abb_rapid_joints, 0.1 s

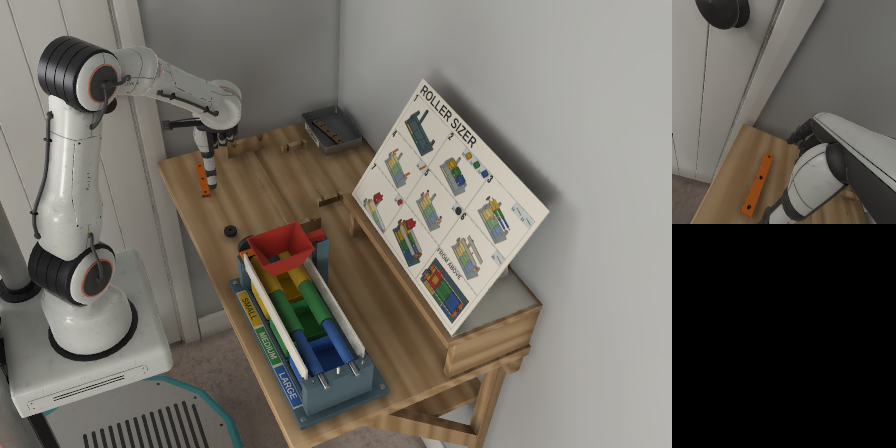R joints -36 14 120 48 38 -99, 407 404 51, -6 2 -100, 17 98 1, 100, tips 21 -16 175, 22 148 176, 9 62 106, -14 57 94, -30 55 85. Torso joints 454. Base. Camera 135 -995 1232, 28 65 -71, 92 -39 2
MoveAbsJ [-36.1,13.8,120.2,48.3,38.0,-99.3], vmax, fine, tool0;
g_MoveTo 99.8;
Set_thumb [21.3,-16.0,175.1];
Set_index [22.1,148.4,176.3];
Set_middle [8.6,61.9,105.8];
Set_ring [-13.8,56.8,93.6];
Set_little [-30.1,55.1,84.6];
Set_torso [453.7];
Set_base [0.0,0.0,0.0];

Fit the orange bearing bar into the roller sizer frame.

MoveAbsJ [-36.4,14.6,121.6,50.7,38.4,-103.0], vmax, fine, tool0;
g_MoveTo 99.7;
Set_thumb [21.3,-16.0,175.2];
Set_index [22.0,148.5,176.5];
Set_middle [9.3,61.9,105.8];
Set_ring [-13.9,56.8,93.0];
Set_little [-29.8,55.0,84.7];
Set_base [0.0,0.1,0.0];
